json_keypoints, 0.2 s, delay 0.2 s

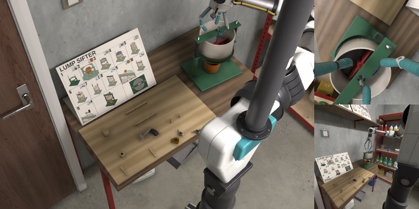R 521 -504 335, 13 -9 -99, 99 -10 14, 57, tips 0 -36 200, 30 17 199, -30 17 200. Base. Camera -273 545 1543, 44 -40 -81, -67 -74 0
{"arm": {"points": [505.3, -493.8, 453.5, 483.5, -500.7, 329.6, 559.1, -508.1, 340.4], "thumb": [0.0, -35.5, 199.8], "index": [29.8, 17.2, 199.4], "middle": [-29.6, 17.2, 199.6]}, "base": [0.0, 0.0, 0.000]}

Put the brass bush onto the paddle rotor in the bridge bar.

{"arm": {"points": [435.5, -386.3, 402.5, 436.4, -407.9, 278.2, 509.8, -397.3, 301.1], "thumb": [0.0, -34.9, 200.1], "index": [30.2, 17.2, 199.4], "middle": [-29.9, 17.3, 199.7]}, "base": [-0.1, 0.0, 0.000]}
